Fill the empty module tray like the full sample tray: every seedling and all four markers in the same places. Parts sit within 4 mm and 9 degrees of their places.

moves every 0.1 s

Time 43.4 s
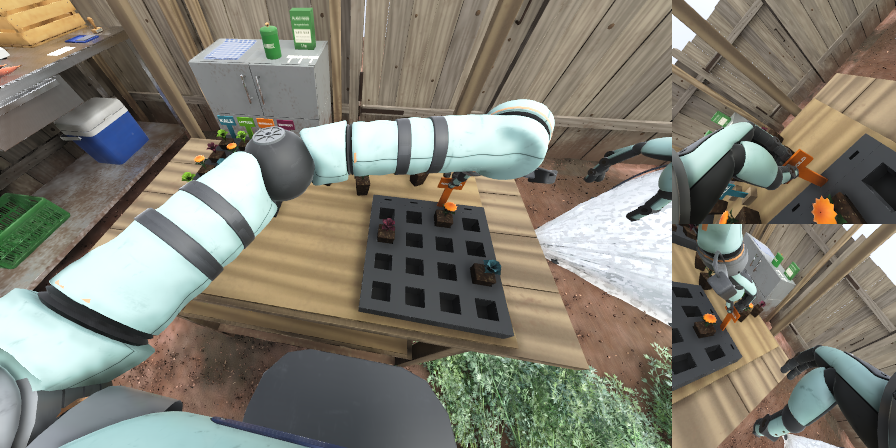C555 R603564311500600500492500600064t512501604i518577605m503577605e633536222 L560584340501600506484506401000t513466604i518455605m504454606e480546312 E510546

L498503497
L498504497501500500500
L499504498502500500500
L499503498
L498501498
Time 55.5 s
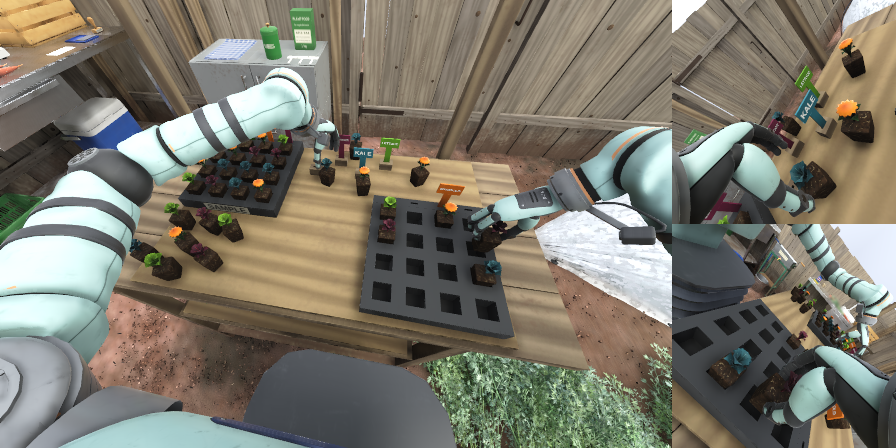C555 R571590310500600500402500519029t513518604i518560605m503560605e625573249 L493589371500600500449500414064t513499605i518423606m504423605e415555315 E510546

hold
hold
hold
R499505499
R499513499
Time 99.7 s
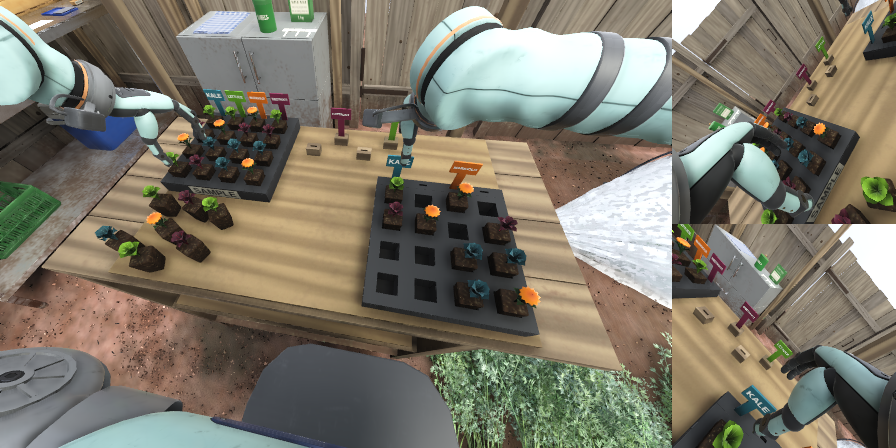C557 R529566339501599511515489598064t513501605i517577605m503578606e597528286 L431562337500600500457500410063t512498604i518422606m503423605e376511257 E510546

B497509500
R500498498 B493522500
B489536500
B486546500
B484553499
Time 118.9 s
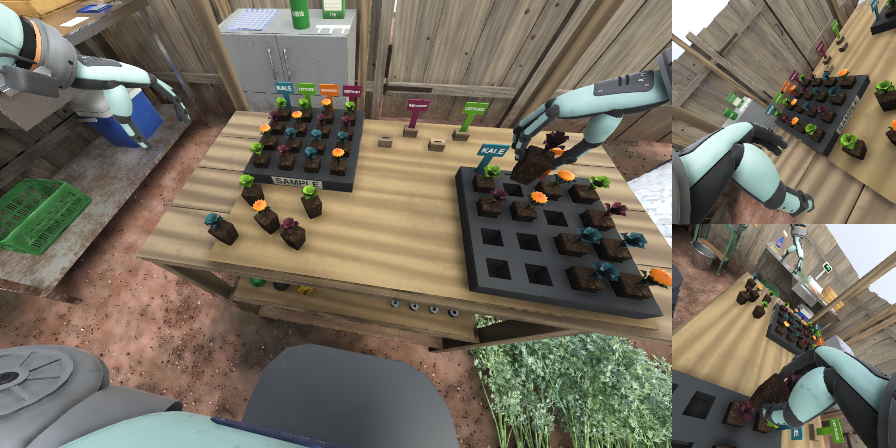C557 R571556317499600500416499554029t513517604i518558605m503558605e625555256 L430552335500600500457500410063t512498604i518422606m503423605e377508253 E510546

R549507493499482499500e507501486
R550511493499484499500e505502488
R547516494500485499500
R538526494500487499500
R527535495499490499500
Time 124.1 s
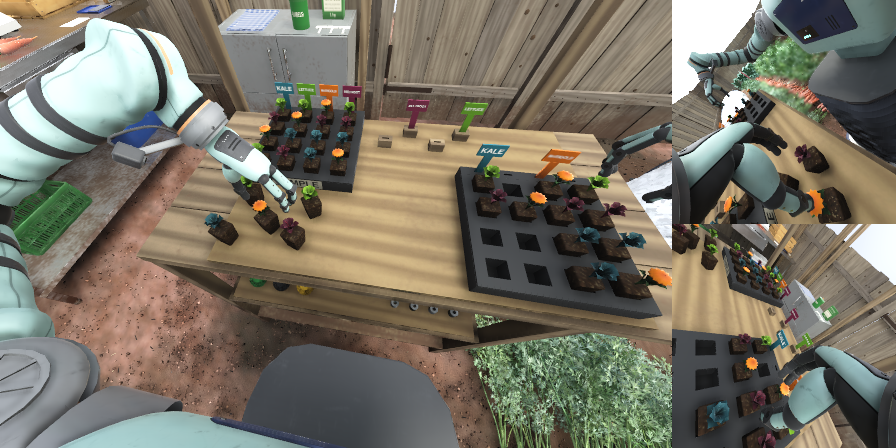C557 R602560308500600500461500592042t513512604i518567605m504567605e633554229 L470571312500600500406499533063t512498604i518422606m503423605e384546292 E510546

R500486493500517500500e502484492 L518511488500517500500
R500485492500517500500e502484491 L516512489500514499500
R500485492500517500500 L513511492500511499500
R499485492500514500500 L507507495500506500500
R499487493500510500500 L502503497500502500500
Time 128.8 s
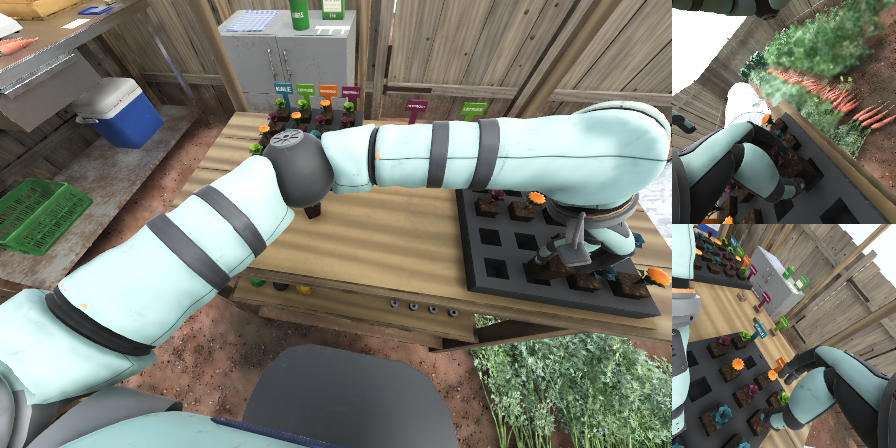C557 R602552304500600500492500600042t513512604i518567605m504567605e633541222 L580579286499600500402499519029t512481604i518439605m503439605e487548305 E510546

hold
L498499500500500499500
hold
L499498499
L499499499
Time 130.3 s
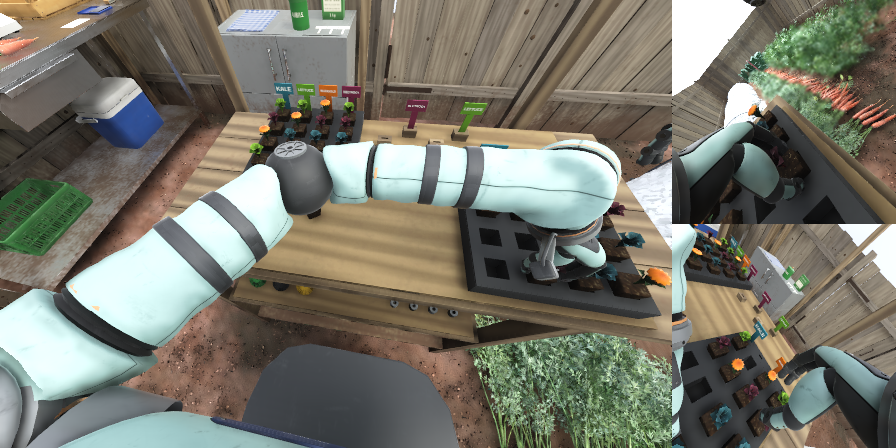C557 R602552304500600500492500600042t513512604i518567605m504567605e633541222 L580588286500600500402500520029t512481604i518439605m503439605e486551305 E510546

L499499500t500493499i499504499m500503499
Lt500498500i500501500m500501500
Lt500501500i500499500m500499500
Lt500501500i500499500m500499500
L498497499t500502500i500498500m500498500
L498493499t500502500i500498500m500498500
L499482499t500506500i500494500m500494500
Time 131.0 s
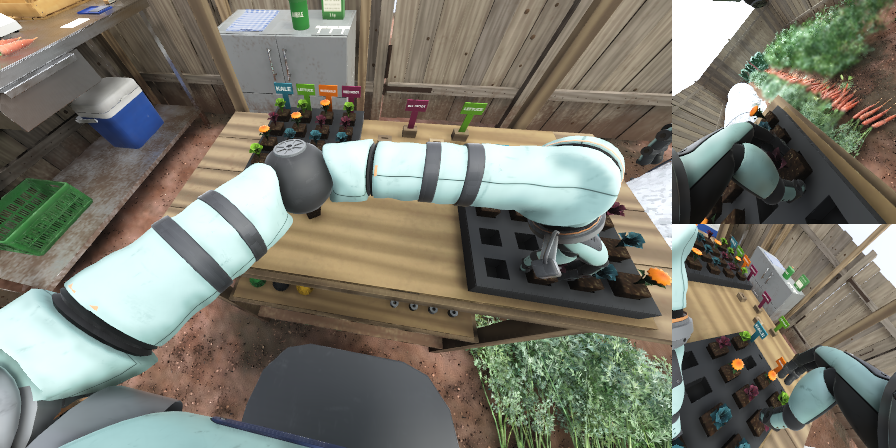C557 R602552304500600500492500600042t513512604i518567605m504567605e633541222 L580587286500600500402500520034t512484604i518437605m503437605e486551305 E510546

L497471499t500511500i500489500m500489500
L487466503t501514500i500487500m500487500
L475467508500499500500m500491500
L463476513
L454485516
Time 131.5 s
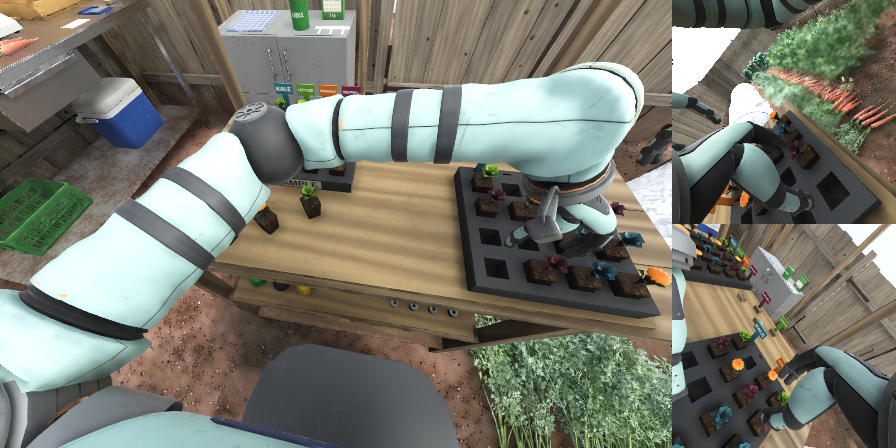C557 R602552304500600500492500600042t513512604i518567605m504567605e633541222 L568572291500600500402500519063t513498604i518422605m503423605e477543311 E510546

L450491517500499500500
L450494517
L451495517499498501500
L451497517
L450498517500499501500
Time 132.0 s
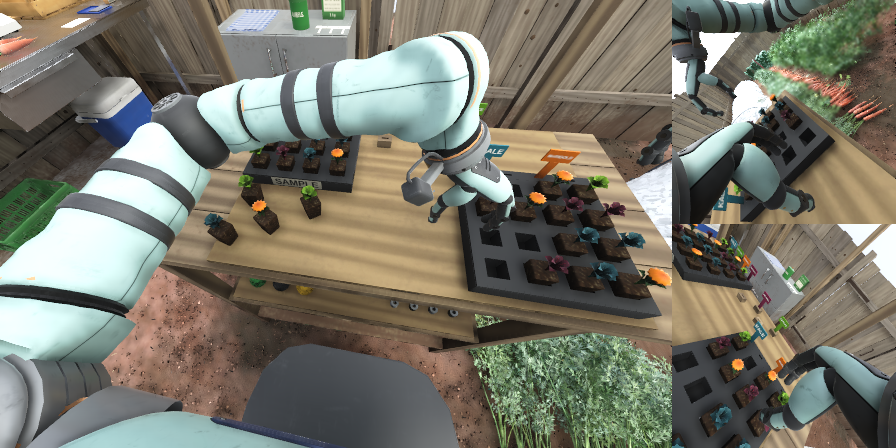C557 R602552304500600500492500600042t513512604i518567605m504567605e634542222 L542569301501600500401501516063t513499604i518422605m503423605e452543319 E510546

L450498518500498501500
L450499518
L450499517499499501500
L450500517500498501500
L450501517500498501500e454507488
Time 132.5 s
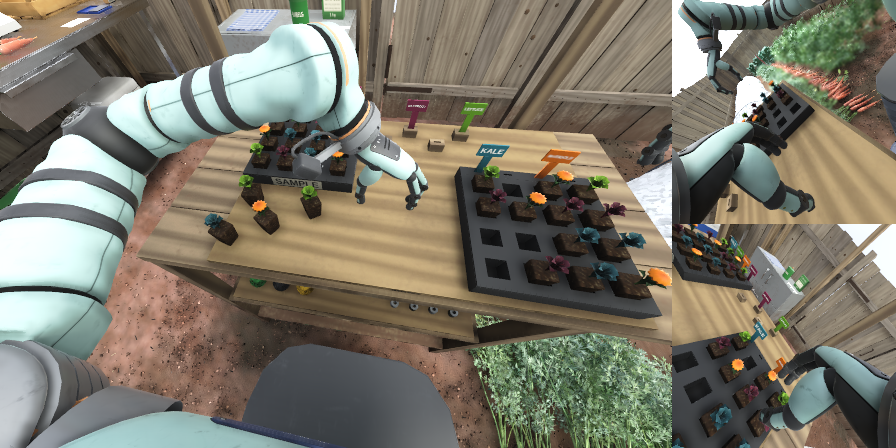C557 R602552304500600500492500600042t513512604i518567605m504567605e634542222 L515569311501600500401501513063t513499604i518422605m503423605e424545317 E510546

L450501517e456508485
L450501518499499501500
L450502518500498501500
L450502517500498501500
L450502517
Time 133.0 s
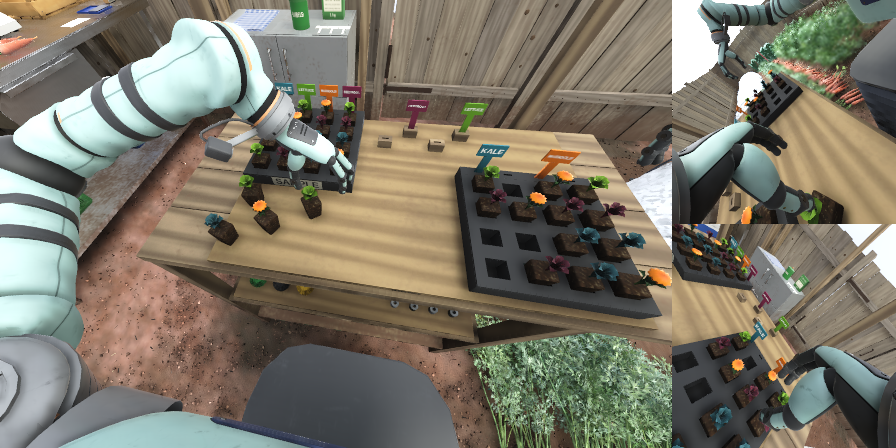C557 R602552304500600500492500600042t513512604i518567605m504567605e634542222 L491571320500600500401500510064t513499604i518422605m503423605e401547306 E510546

L450503518500498500500
L451504518
L451504518500499501500
L451505517500499501500
L453506516
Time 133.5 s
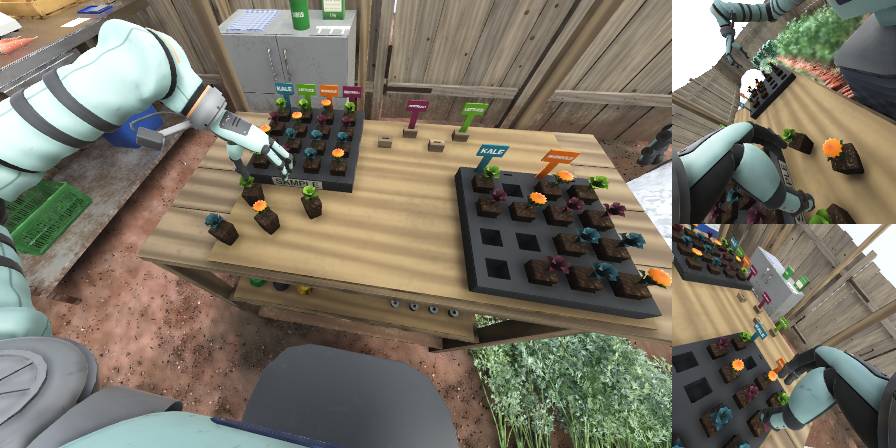C557 R602552304500600500492500600042t513512604i518567605m504567605e634542222 L462573331501600500400501508064t513499604i518422605m503423605e384545292 E510546

L460507514500499501500
L471507510
L484505505
L494503501
hold
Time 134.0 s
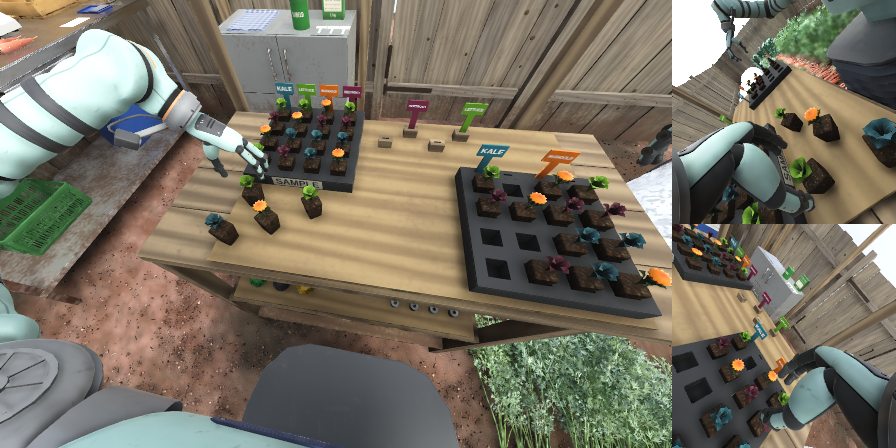C557 R602552304500600500492500600042t513512604i518567605m504567605e634542222 L452577335500600500400500507064t513499604i518422605m503423605e380544286 E510546

hold
hold
L500510499t500493500i500505500m500506500
L500522498t500487500i500511500m500511500
L500526498t500487500i500512500m500512500
L500524498t500488500i500511500m500512500
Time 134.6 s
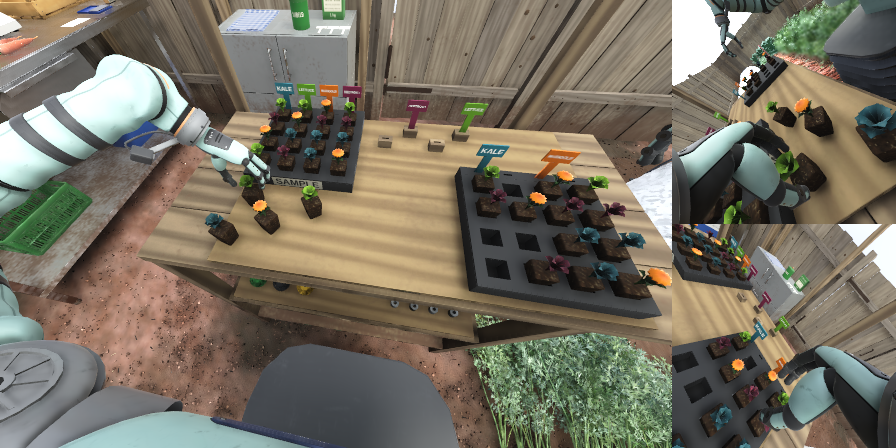C557 R602552304500600500492500600042t513512604i518567605m504567605e634542222 L452585335500600500400500507044t513488604i518432605m503432605e380548286 E510546

L500515499t500497500i500505500m500505500
L500505499t500497500i500503500m500501500
Lt500493499i500505499m500502499
L500496499t500489498i499507499m500504499
L500487499
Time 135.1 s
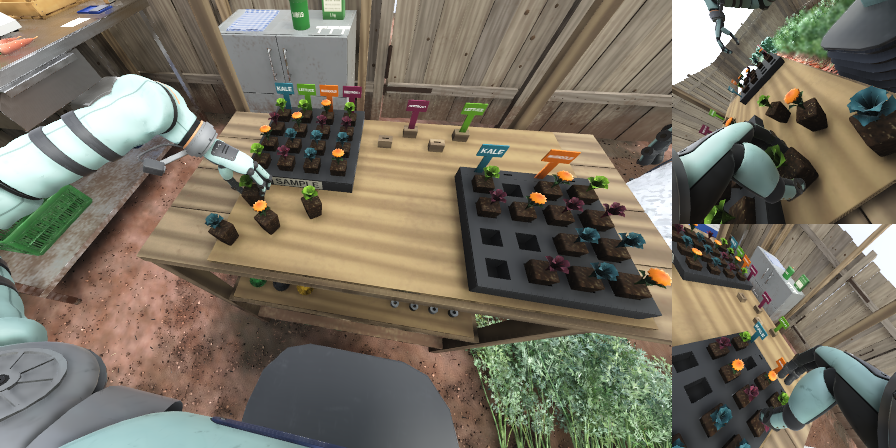C557 R602552304500600500492500600042t513512604i518567605m504567605e634542222 L452589335500600500400500507031t513482604i518438605m503438605e380550286 E510546

L500476499t501491498i500507498m500504499
L500462498m500504499
L504454497i500507499
L520461491t501491498
L537473485499501500500
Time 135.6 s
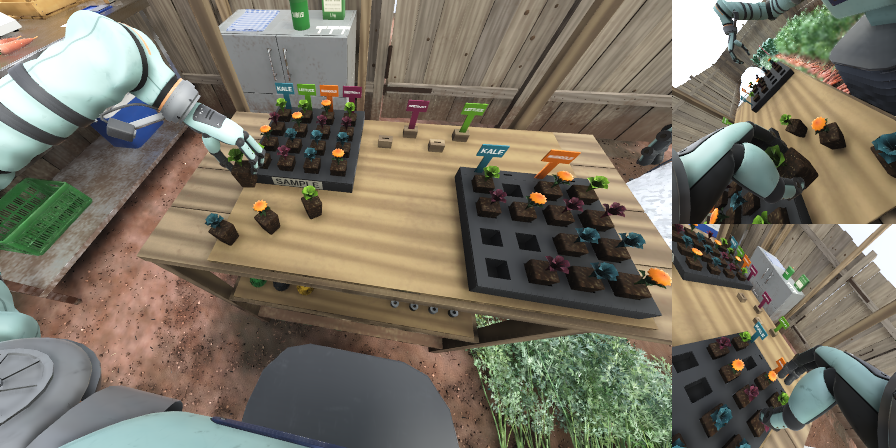C557 R602552304500600500492500600042t513512604i518567605m504567605e634542222 L456571333500600500400500507029t513481604i518440605m503439605e382543288 E510546

L545484482
L548491480500501499500
L549495479501502499500
L549497479
L549499479500501499500
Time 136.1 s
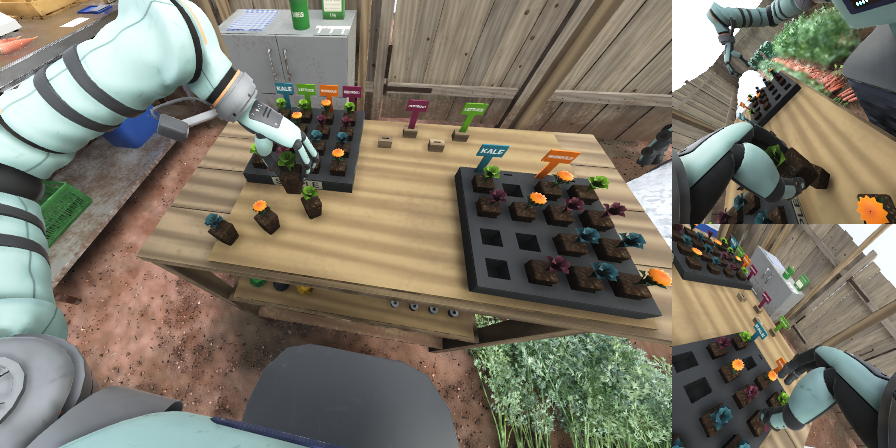C557 R602552304500600500492500600042t513512604i518567605m504567605e634542222 L482566322499600500400499509029t513481604i518440605m503439605e394543302 E510546

L550500479500502499500
L550502480500502499500
L549503480500502499500
L549503479
L549503479500502499500
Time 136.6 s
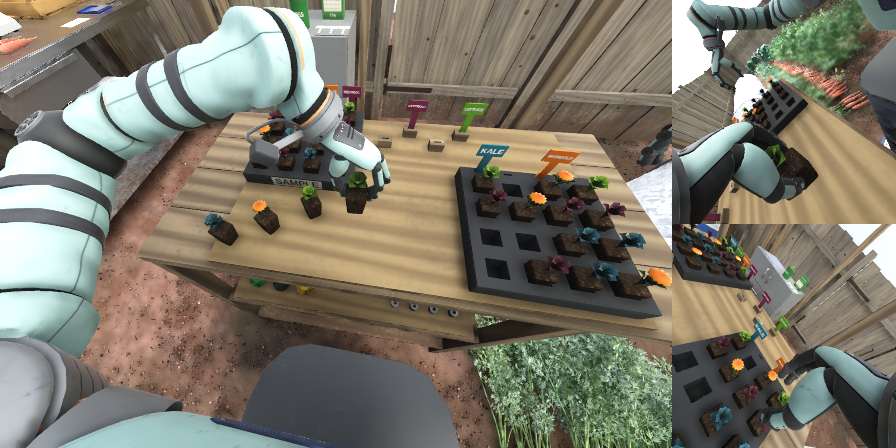C557 R602552304500600500492500600042t513512604i518567605m504567605e634542222 L509568311499600500401499513029t513481604i518440605m503439605e417543315 E510546

L549504480
L548505480500502498500
L548506480
L548506480500501499500
L548507480500501499500e551507499
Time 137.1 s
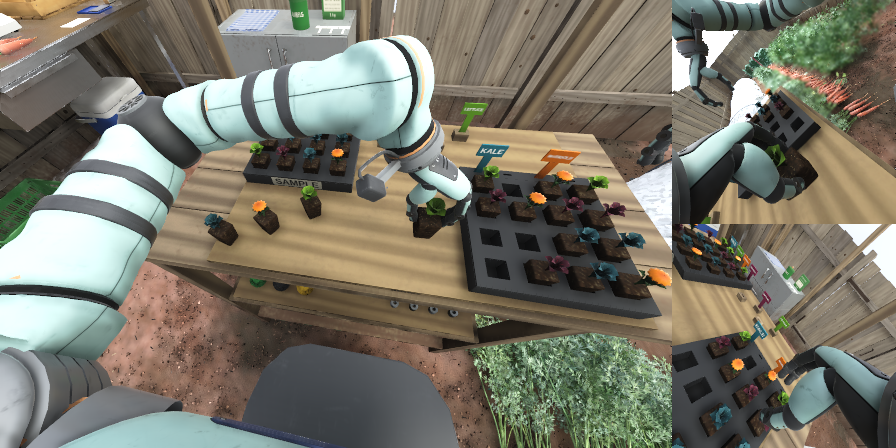C557 R602552304500600500492500600042t513512604i518567605m504567605e634542222 L533571302499600500401499516029t513481604i518440605m503439605e444543319 E510546

L548508480500502499500
L548509480
L546510481
L538510484
L528510488500501498500
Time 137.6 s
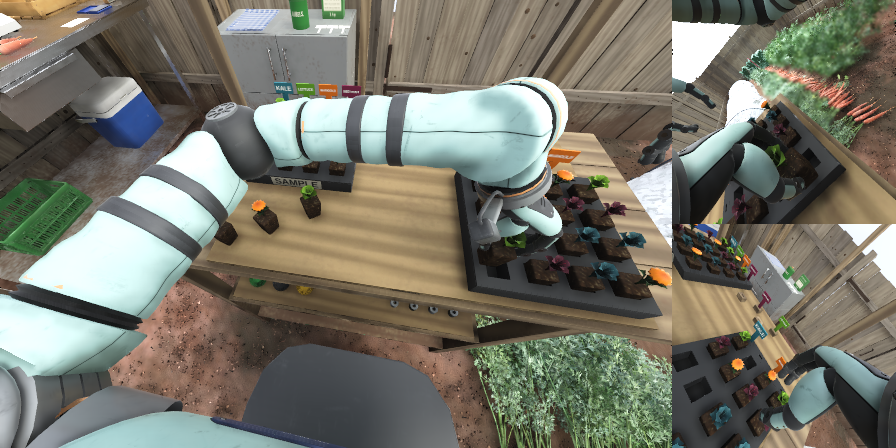C557 R602552304500600500492500600042t513512604i518567605m504567605e633541222 L559576291498600500402499518029t513481604i518439605m503439605e469545314 E510546

R498498499 L515507493
L505504497
hold
hold
hold
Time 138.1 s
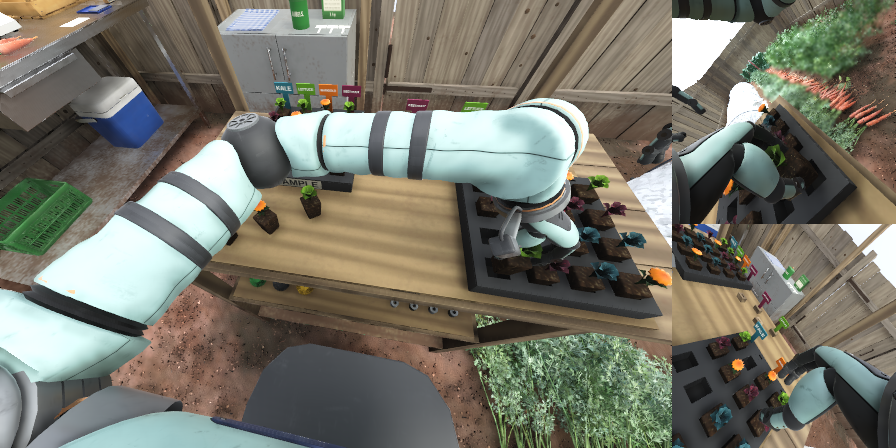C557 R602552304500600500492500600042t513512604i518567605m504567605e633541222 L566579289500600500402500519029t513481604i518440605m503439605e473547313 E510546

L499505500
L499512500501501500500
L498515500
L498515500
L499512499
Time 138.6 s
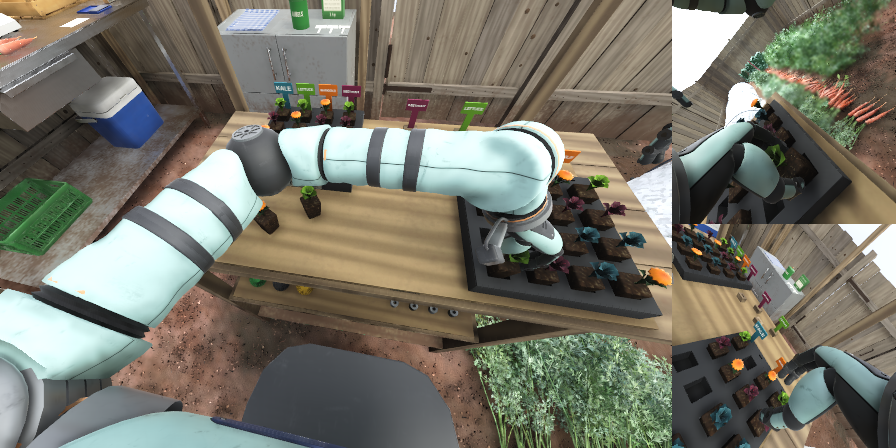C557 R602552304500600500492500600042t513512604i518567605m504567605e633541222 L565586289500600500402500520029t513481604i518440605m503439605e472551312 E510546

L499507498
L499502499
hold
Lt500491499
hold
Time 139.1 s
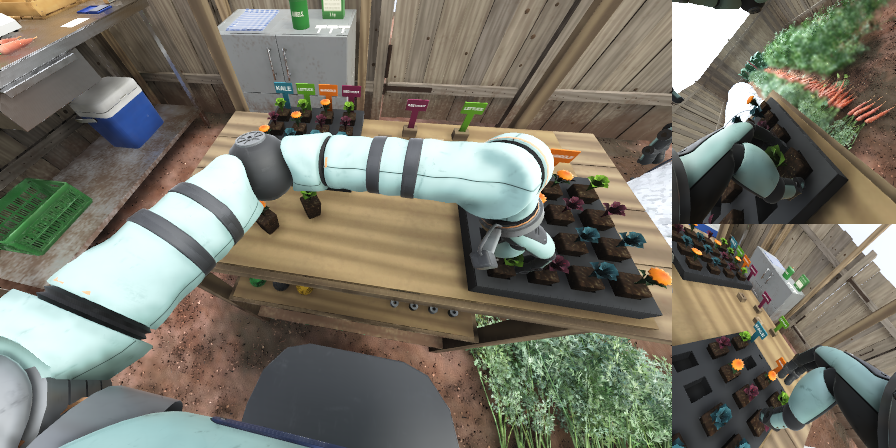C557 R602552304500600500492500600042t513512604i518567605m504567605e633541222 L566588289500600500402500520029t513481604i518440605m503439605e472553312 E510546

R498498500t500503500i500497500m500497500 L499499499t500493499i500505499m500502500
R492500509t500505500i500495500m500495500 Lt500498499i500502500m500501500
R486502519500501500500t500505500i500495500m500495500e498489519 Lt500500499i500499500m500499500
R480503530501502500500t500504500i500495500m500495500e497498535 Lt501501500i500498500m500499500e501502499
R475504538501503500500t500504500i500494500m500495500e494511550 L498498500t501501500i500498500m500498500
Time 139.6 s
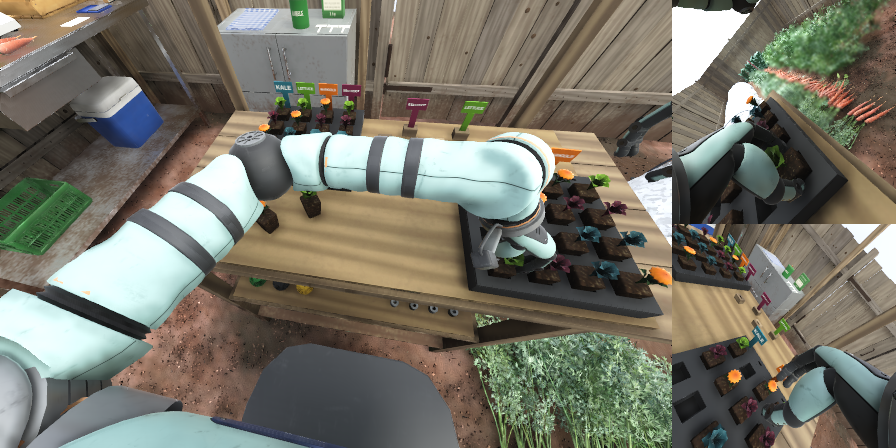C557 R597553312500600500493500600032t513517604i518561605m504561605e633538230 L566588289500600500402500520032t513483604i518438605m503438605e472553312 E510546

R471504542501503500500t500504500m500496500e488516559 L499496500t501502500i500498500m500497500
R470504543501503500500t500504500e483517559 L499493499t500506500i500494500m500494500
R470504543501503500500t500501500i500498500 L499481498t500511500i500489500m500489500
R470505542501504500500t500505499i500495499m500497499 L496470499t500514500i500487500m500488500
R470505542501504500500t500501500i500499500m500499500 L485464503500497500500
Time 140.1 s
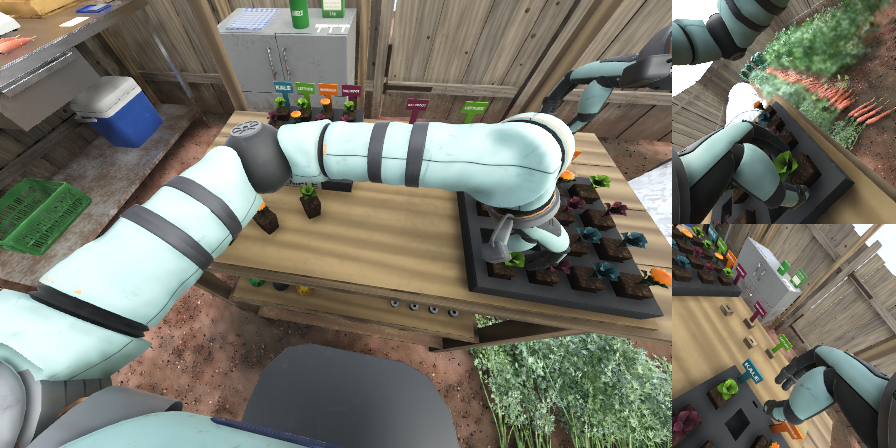C558 R584557333500600499499501600023t513521604i518556605m504557605e623545259 L565583289500600500402500519049t513491604i518429606m503429605e472548312 E510546

R470506542501504499500i500501500 L472464507500494500500
R470506543501504499500 L460471512500492500500
R470506543501504500500i500502500 L453479515500490500500
R470507542501504500500 L450485516499488500500
R471507542502504500500 L449487516499487501500
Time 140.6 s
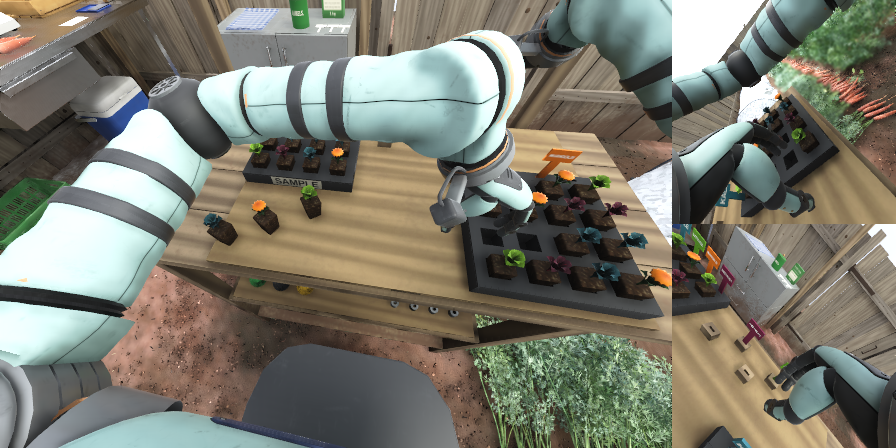C558 R567561359500600499507501600022t513522604i518557605m504556605e606547281 L545567296501600500400501503063t513499604i518423605m503423605e452538318 E510546

R471507542502504500500 L448488515500486501500e448492501
R471508541501504500500 L448489515500485501500
R471509541501504499500 L448490516500484501500
R472510540502503500500 L448491516500484501500
R477511532502502500500 L448491516499483500500
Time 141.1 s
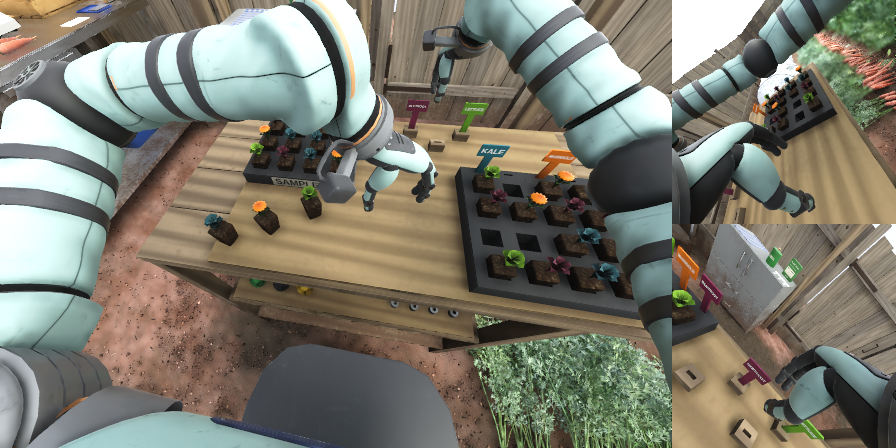C558 R553567383500600499514501599022t513522604i518557605m504556605e579544295 L517562305500600501403500474063t513499604i518423605m503423605e423532315 E510546

R483510523 L449491516499482500500
R491506512 L449492516500482501500
R497503503 L449492516500483501500
L450492516500483501500
L450492516500483501500
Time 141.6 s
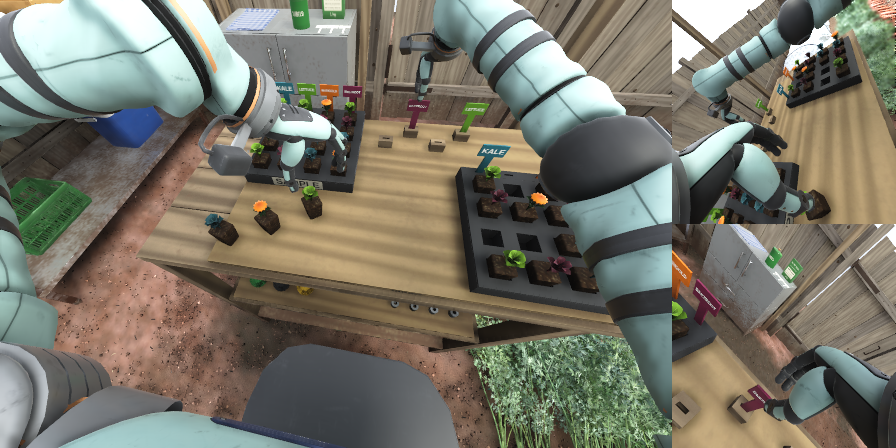C557 R548571390500600500515500599022t513522604i518557605m504556605e568542297 L489558315501600500417501444063t513499604i518423605m503423605e396526300 E510546

L449493517499483501500
L448493517499483501500
L448493516500484501500
L449493516500485501500
L450493516500486501500
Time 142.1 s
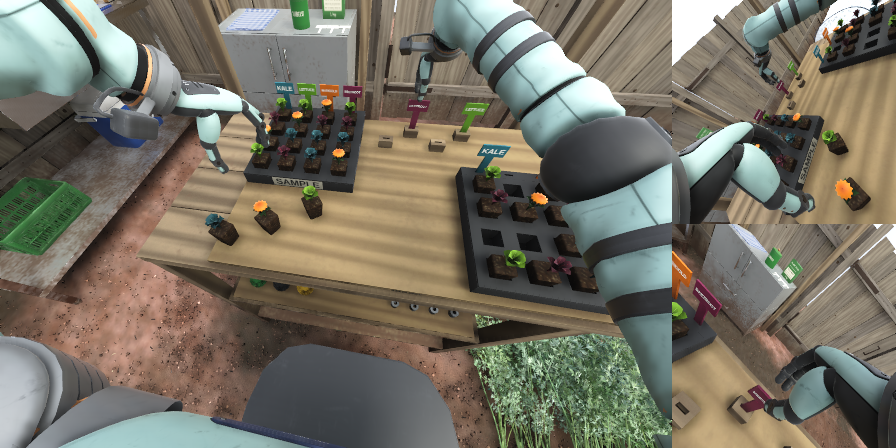C557 R548571390500600500515500599022t513522604i518557605m504556605e568542297 L461555325501600500438500422063t513499604i518423605m503423605e379522276 E510546

L450493516500487501500
L450494516500488501500
L451494515501489501500
L460494512501492501500
L471495509500495501500
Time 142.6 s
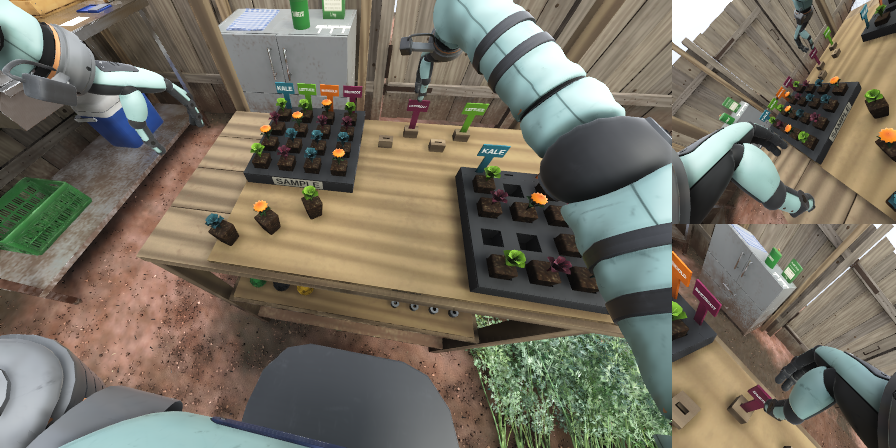C557 R548571390500600500515500599022t513522604i518557605m504556605e569542298 L434552334501600500455500411063t513499604i518423605m503423605e374517258 E510546

L485498504
hold
L501498499
hold
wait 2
R501499497 L502498499
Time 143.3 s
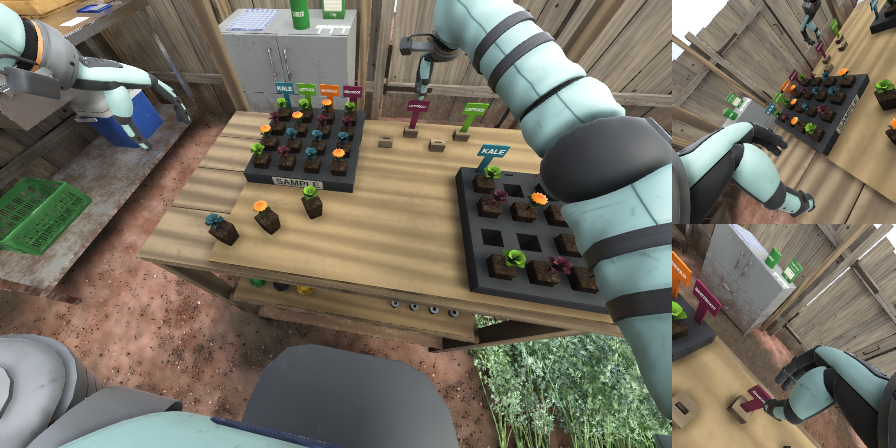C557 R548571390500600500515500599022t513522604i518557605m504556605e568542298 L430552335500600500457500410063t513499604i518423605m503423605e374516257 E510546

R502499496 L503498498
hold
R501498497
L501498499
hold
R501501497500501500500t500505500i500495500m500496500
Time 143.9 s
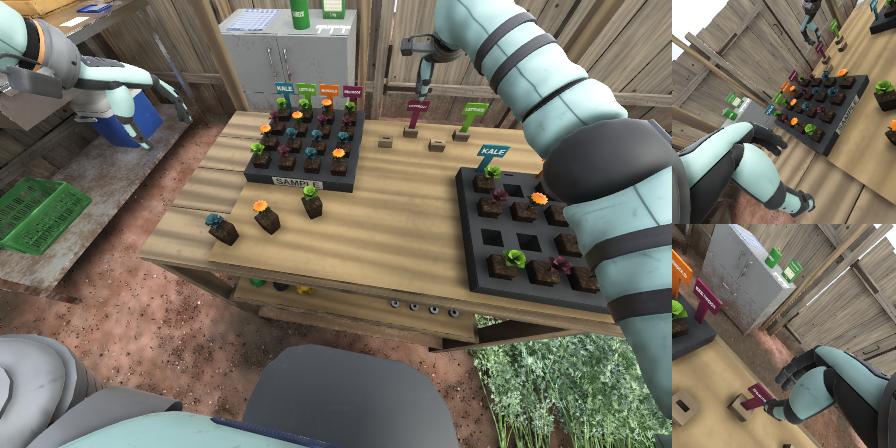C557 R549571390500600500515500599022t513522604i518557605m504556605e570542297 L431552335500600500457500410063t513499604i518423605m503423605e374517257 E510546

R501506497500502500500t500505499i500497499m500498499
R501510497t500502500i500498500m500498500
R501512496500501500500t500502500i500498500m500499500
R501509497t500508498i500494499m500497499
R501504498t499500500i500499500m499500500
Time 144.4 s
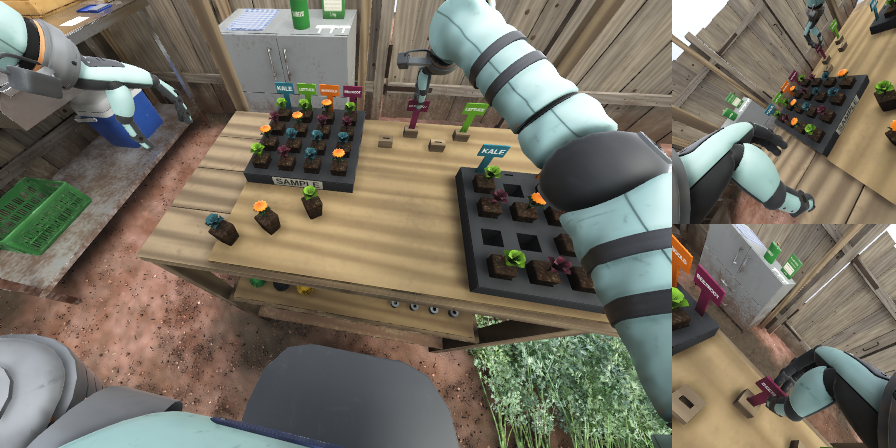C557 R549576389500600500517500599012t513527604i518552605m504553605e571546297 L431552335500600500457500410063t513499604i518423605m503423605e374517257 E510546

Rt500506498i500496499m500497499
Rt500497501i500502501m500500501
Rt500502500i500499500m500499500
Rt500496502i500502501m500501501
hold
Rt501507500i500495500m500495501
Rt501509499i500495500
Ri500494499m500494500
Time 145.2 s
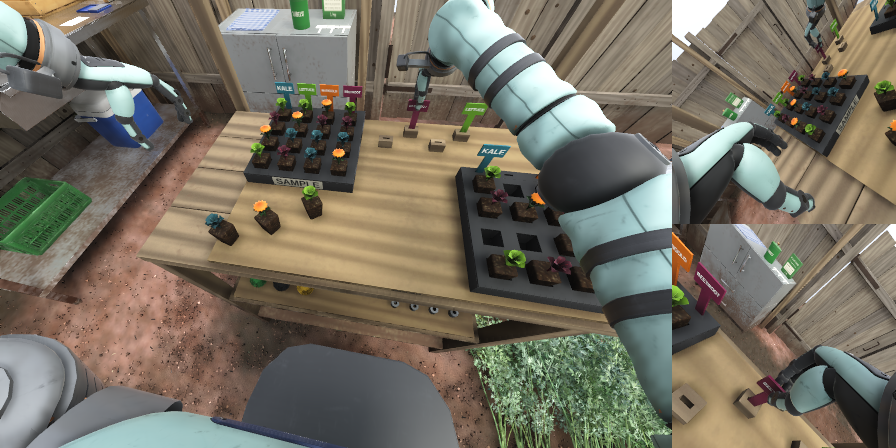C557 R549577389500600500517500599006t513531605i518549606m504550606e571546297 L431552335500600500457500410063t513499604i518423605m503423605e374517257 E510546

Ri500496499m500497499
Rt500505498i500493497m500497498
Rt500508497i499491496m500497497
Rt500510496i499491496m500496498
Rt501513495m500496498
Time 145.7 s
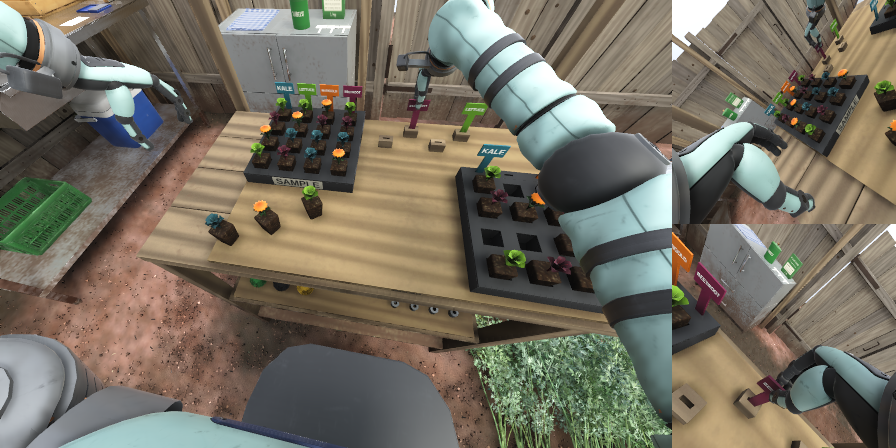C557 R549577389500600500517500599000t513534604i518545604m503546605e571546297 L431552335500600500457500410063t513499604i518423605m503423605e374517257 E510546

Rt501515494m500496499
Rt501516494
hold
hold
hold
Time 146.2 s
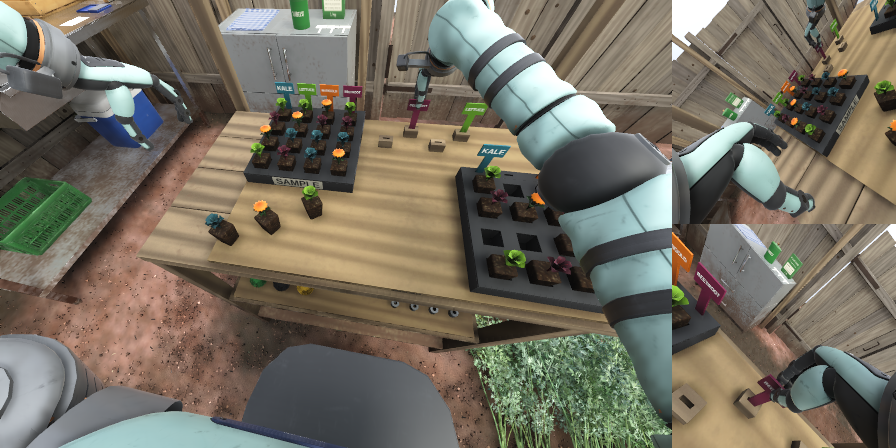C557 R549577389500600500517500599000t513535604i518546605m503546606e571546297 L431552335500600500457500410063t513499604i518423605m503423605e374517257 E510546

R501498497
R501496497
R501489498
R502481498
R504470496
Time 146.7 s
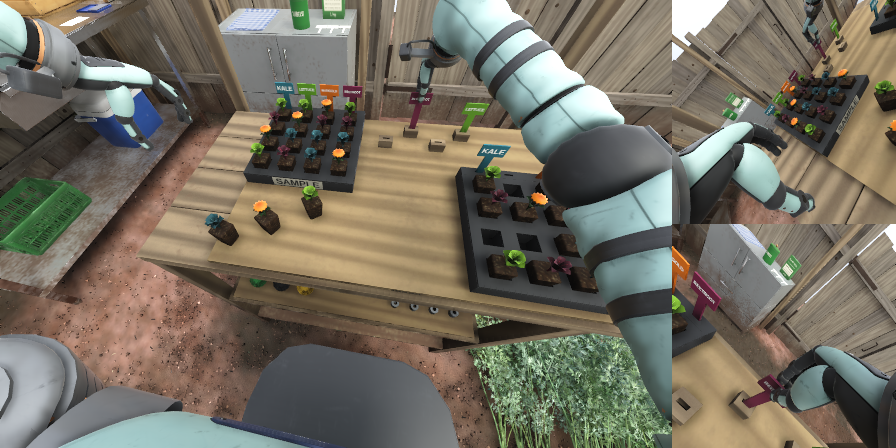C557 R549571389500600500517500599000t513535604i518546605m503547606e570544297 L431552335500600500457500410063t513499604i518423605m503423605e374516257 E510546

R508461492
R520463484500501500500
R532470476
R538476472501500500500
R540480471
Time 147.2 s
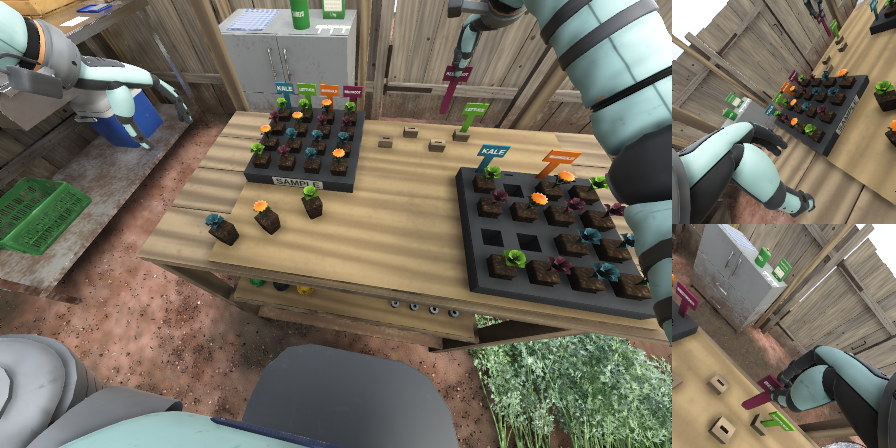C557 R563555379501600502517498598000t513535604i518546605m503547606e584540293 L431552335500600500457500410063t513499604i518423605m503423605e374517257 E510546

R541483470 L501498499500499500500
R541484469500501500500
R541487469
R542489469500500500500e535498476
R542490469
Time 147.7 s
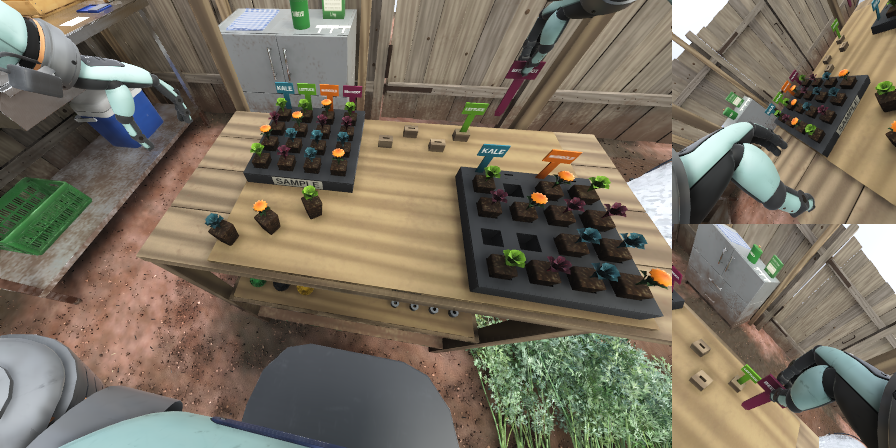C557 R585547363501600503518497598000t513535604i518546605m503547606e606541281 L431552335500600499458500409063t513499604i518423605m503423605e374516257 E510546

R542492469500500500500
R543494469
R542496469500501500500
R542498470
R542501470500500500500
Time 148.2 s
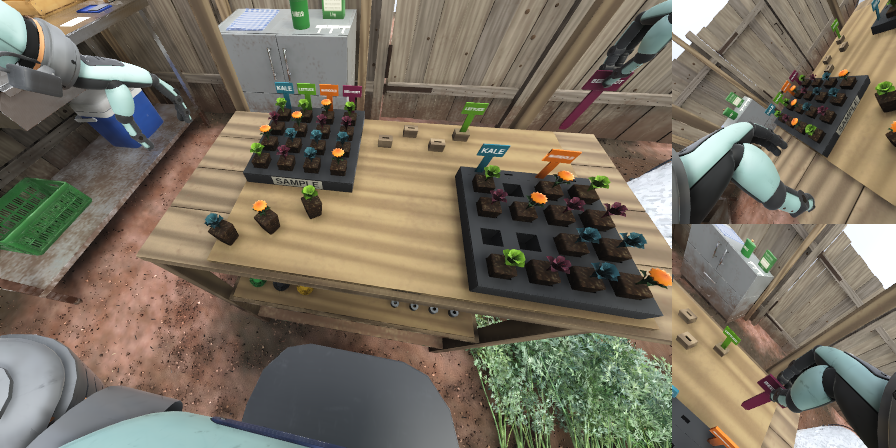C557 R608546347501600504519496598000t513535604i518546605m503547606e622541264 L431552335500600500458500409063t513499604i518423605m503423605e373517258 E510546

R540508470500500500500
R537515472
R527527480500500500500e512516472
R516536488
R507534495 L499499499
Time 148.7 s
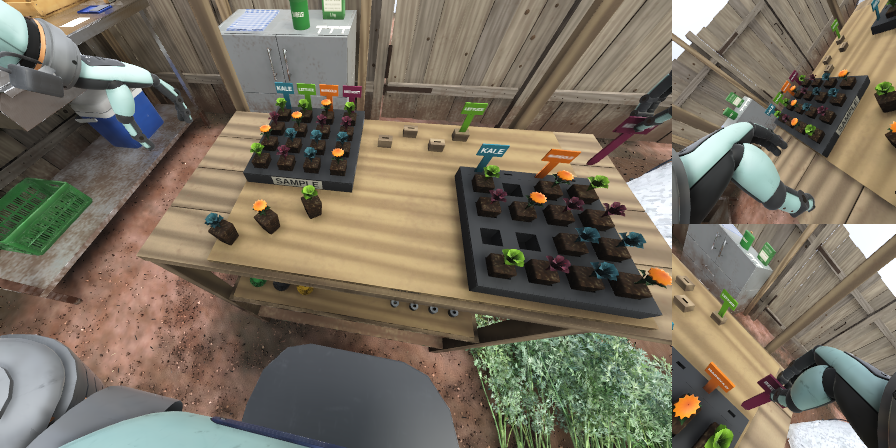C557 R623560336501600505519495598000t513535604i518546605m503547606e630548246 L431552335500600500458500409063t513499604i518423605m503423605e373517258 E510546

R501526498
R499514499 L499499499
R499505499
R499501499
R499500499
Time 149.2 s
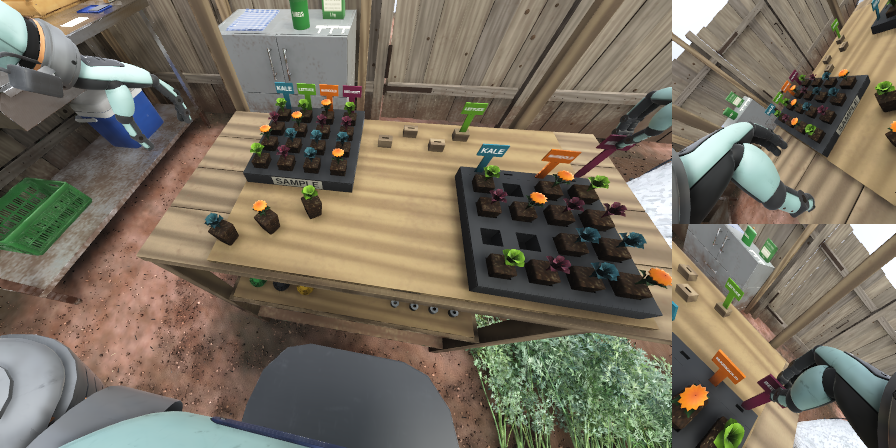C557 R623566336501600504519496598000t513535604i518546605m503547606e631551244 L430552335500600500458500409063t513499604i518423605m503423605e373517258 E510546

R500500499
hold
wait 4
R499499500
R498499500
hold
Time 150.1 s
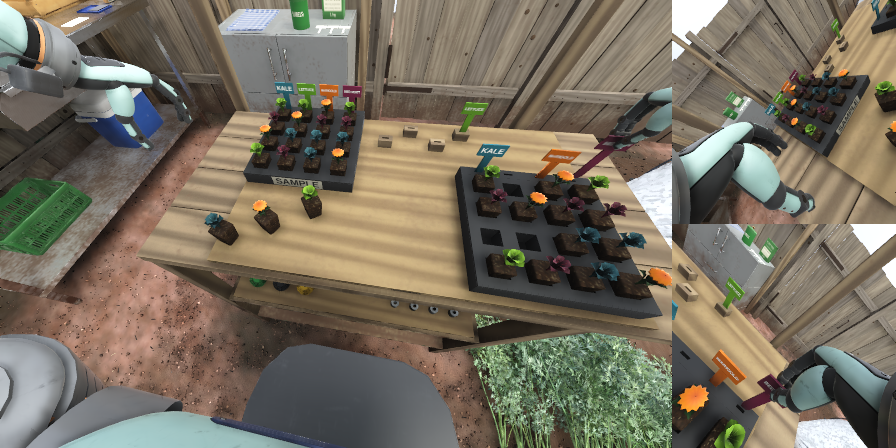C557 R623567337501600504519496598000t513535604i518546605m503547606e630551244 L430552335500600500458500409063t513499604i518423605m503423605e373517258 E510546

R500498499
hold
hold
R499499498500501500500
R498500497
R498500497500501500500
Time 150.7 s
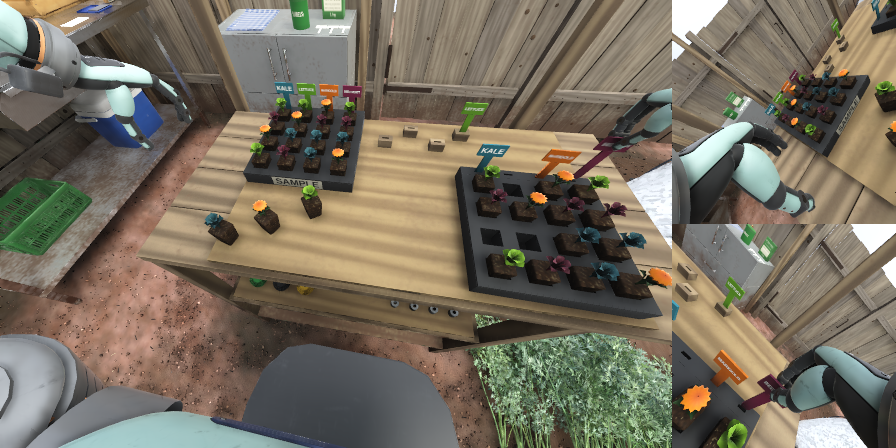C557 R622567336501600504520496598000t513535604i518546605m503547606e631551244 L430552335500600500458500409063t513499604i518423605m503423605e373517258 E510546

R498500497
R500501498
R501502500
R501503501
R501503500
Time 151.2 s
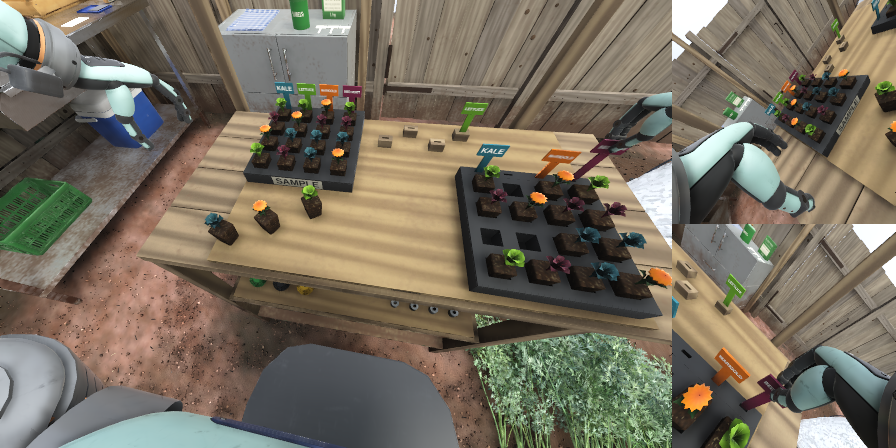C557 R622569336501600504520496598000t513535604i518546605m503547606e631552244 L430552335500600500458500409063t513499604i518423605m503423605e373517258 E510546

R500503499
R499503498
R499504498
R500504499
R499504499
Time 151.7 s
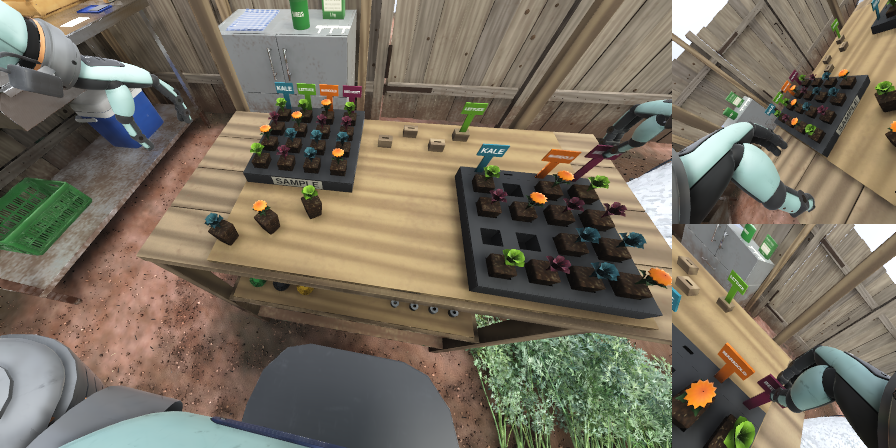C557 R622572336501600504520496598000t513535604i518546605m503547606e631553243 L430552335500600500458500409063t513499604i518423605m503423605e373517258 E510546

R499504499
R500504499500501499500
R500504499
R499504499
R499504499
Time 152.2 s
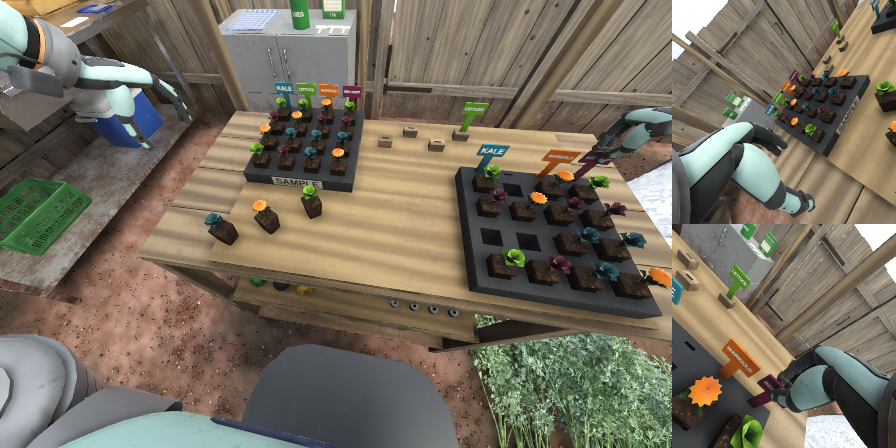C557 R622575336502600504521496598000t513535604i518546605m503547606e631555243 L431552335500600500458500409063t513499604i518423605m503423605e373517258 E510546

hold
hold
hold
R500499499t499501500i500495498m500499500
Rt500501500i500499500m500499500
Rt500500499i500501500m500501500
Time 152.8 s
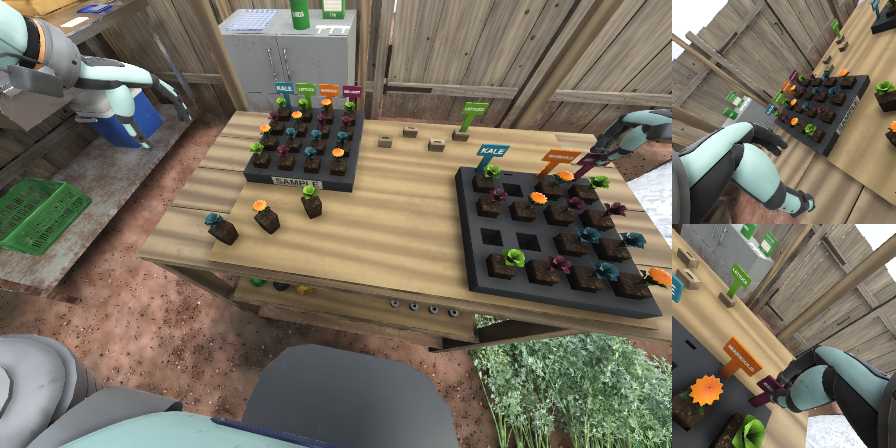C557 R622576336502600504521496598000t513533605i518546605m503547606e631555242 L430552335500600500458500409063t513499604i518423605m503423605e373517258 E510546

Rt500500499i500502500m500502499
R500496499t500499500i500502500m500503500
R499493499t500498500i500503500m500503500
R497484501t500491500i500508500m500507500
R493477507t500490500i500508500m500507499
